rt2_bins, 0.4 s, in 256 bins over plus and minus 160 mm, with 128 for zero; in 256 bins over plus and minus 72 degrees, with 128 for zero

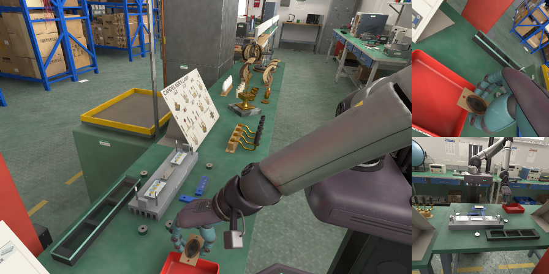R 374 253 894, 4 0 -100, 100 3 4, 32, tips 15 22 124, 24 69 126, 7 69 125, -10 43 56, -22 42 51. Base. Camera 258 587 1376, 24 -84 -49, -95 -30 4

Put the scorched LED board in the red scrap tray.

0 123 175 122 128 128 129 210 128 128 128 128 128 128 128 128 128 128 128 128 128 128 128 128 128 128
